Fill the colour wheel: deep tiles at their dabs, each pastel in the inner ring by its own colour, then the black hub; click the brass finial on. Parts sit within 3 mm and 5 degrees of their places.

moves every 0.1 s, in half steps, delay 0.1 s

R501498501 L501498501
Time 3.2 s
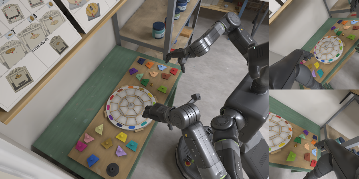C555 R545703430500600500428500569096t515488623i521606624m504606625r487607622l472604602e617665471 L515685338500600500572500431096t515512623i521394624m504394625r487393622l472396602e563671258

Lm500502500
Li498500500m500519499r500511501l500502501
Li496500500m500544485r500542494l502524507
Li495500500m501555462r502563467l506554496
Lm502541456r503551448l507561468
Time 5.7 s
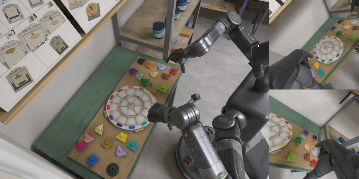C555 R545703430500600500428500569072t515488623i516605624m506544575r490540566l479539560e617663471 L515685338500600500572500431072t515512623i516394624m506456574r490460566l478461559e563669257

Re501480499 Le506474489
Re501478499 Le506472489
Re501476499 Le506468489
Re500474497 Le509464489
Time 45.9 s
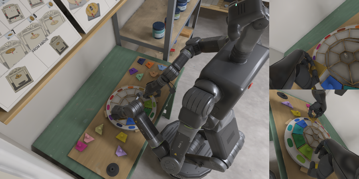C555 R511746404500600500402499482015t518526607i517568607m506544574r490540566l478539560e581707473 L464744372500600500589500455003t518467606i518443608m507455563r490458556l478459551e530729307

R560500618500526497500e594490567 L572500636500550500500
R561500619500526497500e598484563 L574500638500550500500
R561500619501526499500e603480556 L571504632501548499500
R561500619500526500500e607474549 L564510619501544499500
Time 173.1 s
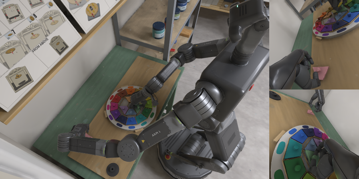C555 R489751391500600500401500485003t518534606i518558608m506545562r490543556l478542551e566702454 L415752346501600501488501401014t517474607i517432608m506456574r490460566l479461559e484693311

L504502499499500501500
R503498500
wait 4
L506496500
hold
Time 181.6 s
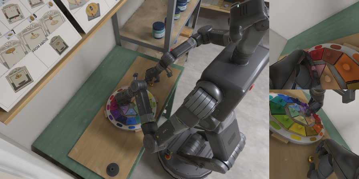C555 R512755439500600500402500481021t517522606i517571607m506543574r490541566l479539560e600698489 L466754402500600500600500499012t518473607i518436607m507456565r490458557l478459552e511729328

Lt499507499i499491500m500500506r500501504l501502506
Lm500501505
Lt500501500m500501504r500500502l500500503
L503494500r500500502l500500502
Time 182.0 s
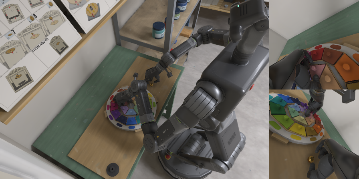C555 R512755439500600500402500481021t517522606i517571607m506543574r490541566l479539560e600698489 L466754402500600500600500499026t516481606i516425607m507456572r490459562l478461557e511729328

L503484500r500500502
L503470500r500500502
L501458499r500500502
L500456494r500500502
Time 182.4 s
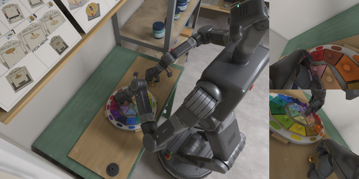C555 R512755439500600500402500481021t517522606i517571607m506543574r490541566l479539560e600698489 L466751402500600500600500499026t516482607i516425607m507457574r490460564l478461559e511729329

L499470479500496500500e490490487
L498488455500490500500e499492465
L494496417500484500500
L491500385500480500500
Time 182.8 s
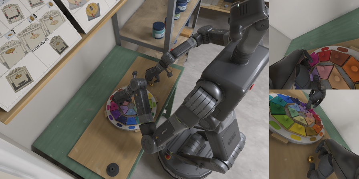C555 R512755439500600500402500481021t517522606i517571607m506543574r490541566l479539560e600698489 L465746398500600500600500502026t516482607i516425607m507457574r490460566l478461559e509727327

L488498368500478500500
L486498363500476500500
L486496363500474500500
L487498361499474501500e546462401
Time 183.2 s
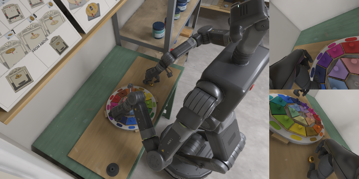C555 R512755439500600500402500481021t517522606i517571607m506543574r490541566l479539560e600698489 L462746370500600501598500519026t516482607i516425607m507457574r490460566l478461559e515724308

L487498364499476501500
L487498364497476500500
L487498364499474499500
L486498363499474501500
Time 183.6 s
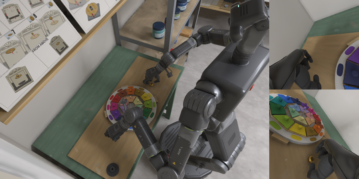C555 R512755439500600500402500481021t517522606i517571607m506543574r490541566l479539560e600698489 L459746342500600500594500535026t516482607i516425607m507457574r490460566l478461559e525717289

L486498363499476501500
L487500367499476501500e558480465
L488512380497478500500e548484475
L489524401497480500500e540492486
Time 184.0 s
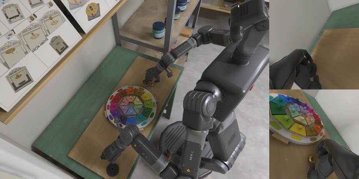C555 R512755439500600500402500481021t517522606i517571607m506543574r490541566l479539560e600698489 L456746315500600501586500550026t516482607i516425607m507457574r490460566l478461559e538712280

L492532429500486500500e530500496
L495532458500492500500
L500528483
L501520496
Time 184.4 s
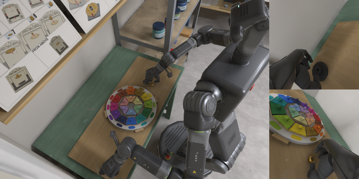C555 R512755439500600500402500481021t517522606i517571607m506543574r490541566l479539560e600698489 L455752302500600501582499557026t516482607i516425607m507457574r490460566l478461559e545712278

hold
L500502503
hold
hold
hold
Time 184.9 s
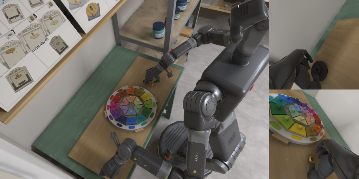C555 R512755439500600500402500481021t517522606i517571607m506543574r490541566l479539560e600698489 L455755302500600500582500557026t516482607i516425607m507457574r490460566l478461559e545712279

hold
hold
L499496504
hold
L500498503
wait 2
L503506503
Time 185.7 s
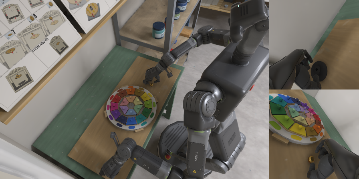C555 R512755439500600500402500481021t517522606i517571607m506543574r490541566l479539560e600698489 L455755302500600500582500557026t516482607i516425607m507457574r490460566l478461559e545713279

L503514503
L503520503
L501520501
L501516501
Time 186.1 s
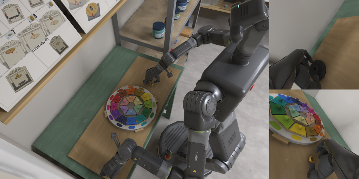C555 R512755439500600500402500481021t517522606i517571607m506543574r490541566l479539560e600698489 L455758302500600500582500557026t516482607i516425607m507457574r490460566l478461559e546713280

L501510501
hold
hold
hold
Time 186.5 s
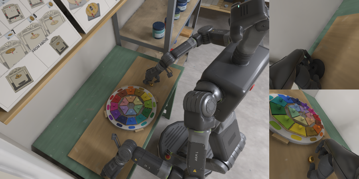C555 R512755439500600500402500481021t517522606i517571607m506543574r490541566l479539560e600698489 L455760302500600500582500557026t516482607i516425607m507457574r490460566l478461559e546714280

Lt501495500i501505500
L500500503
hold
Li500505500
hold
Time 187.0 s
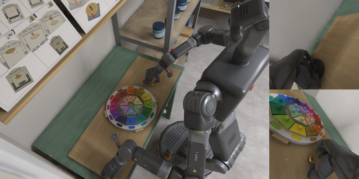C555 R512755439500600500402500481021t517522606i517571607m506543574r490541566l479539560e600698489 L455760302500600500582500557019t517477607i517429607m507457574r490460566l478461559e546714281

Lt500498500i500505501
Lt500497500i500505501
Lt500497500i500505500
L501498501i500500499
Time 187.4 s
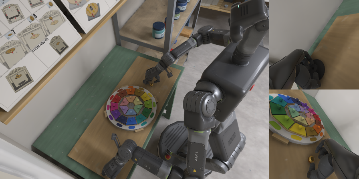C555 R512755439500600500402500481021t517522606i517571607m506543574r490541566l479539560e600698489 L455760302500600500582500557014t517475607i517435609m507457574r490460566l478461559e546714281

Lt500499499i500503498
Lt500496498i501505497m500500497r500500497l501500498
Lt500494497i501508497
L500492500m500500497r500500497l501499497
L501480501t501494498i502508497m500500497r500500497
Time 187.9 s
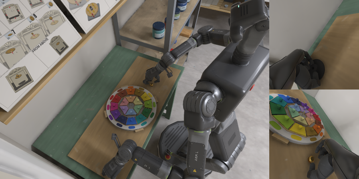C555 R512755439500600500402500481021t517522606i517571607m506543574r490541566l479539560e600698489 L455760302500600500582500557012t517473606i518435608m507457571r490460564l479461558e546714281

L503460511m500500497l500500498e490488490
L507442527499504501500m500500497r500500497l500500498
L512436555499510501500
L520444589500518500500m500500497r500499497l500499498
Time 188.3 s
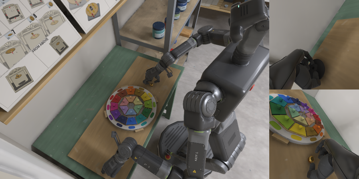C555 R512755439500600500402500481021t517522606i517571607m506543574r490541566l479539560e600698489 L455754304500600500582500557012t518473607i518435608m507457568r490460561l479460555e545712279

L526462615500524500500e460502508
L530480628499526499500e453506515
L530494630499526499500m500499498r500499498l500499498e447512524
L531498635501526499500e443520536
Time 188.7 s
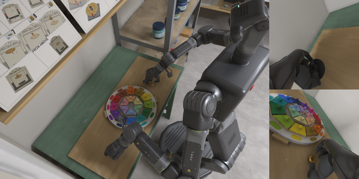C555 R512755439500600500402500481021t517522606i517571607m506543574r490541566l479539560e600698489 L459746321499600500589501546012t518473607i519435608m507457565r490459558l478459553e538713281

L531498632501526499500
L531498632501528499500m500499499r499499499
L531498632501528499500
L533498633501526499500
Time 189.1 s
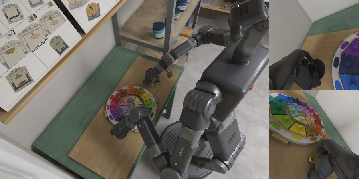C555 R512755439500600500402500481021t517522606i517571607m506543574r490541566l479539560e600698489 L466746350500600499596501527012t518473607i519435608m507455563r490458556l478458551e527718290

L533498633500526500500
L533498630500526500500
L532498623501526499500
L527498611503524500500
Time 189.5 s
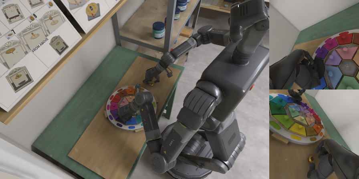C555 R512755439500600500402500481021t517522606i517571607m506543574r490541566l479539560e600698489 L473746376500600499600500510013t518473607i519435608m507455563r490457556l478458551e517725308

L522498588503518500500e481514566
L518498561500512500500
L510500533500506500500
L506504514
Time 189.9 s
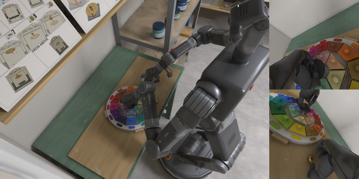C555 R512755439500600500402500481021t517522606i517571607m506543574r490541566l479539560e600698489 L476746393500600500600500498013t518473607i519435608m507455563r490457556l478458551e513729322

L503506503503502500500
hold
hold
hold
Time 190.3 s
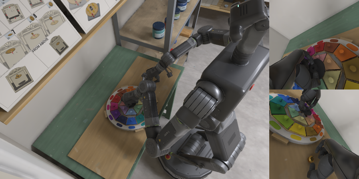C555 R512755439500600500402500481021t517522606i517571607m506543574r490541566l479539560e600698489 L477747396500600500600500495013t518473607i519435608m507455563r490457556l478458551e514729323

hold
hold
L501498499
L503498497
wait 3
